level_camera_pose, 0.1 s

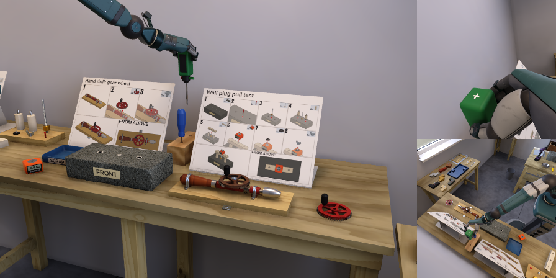R -82 177 1471, 23 57 79, 96 0 -28, 36, tips 14 21 124, 21 72 125, 4 72 125. Base. Camera 557, 0 32 95, 100 0 0
R479544618523557579596500472036t500500500i500500500m500500500 B500500500

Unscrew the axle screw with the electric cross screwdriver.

R478540606527557577595500467022t505533489i499478494m501487496
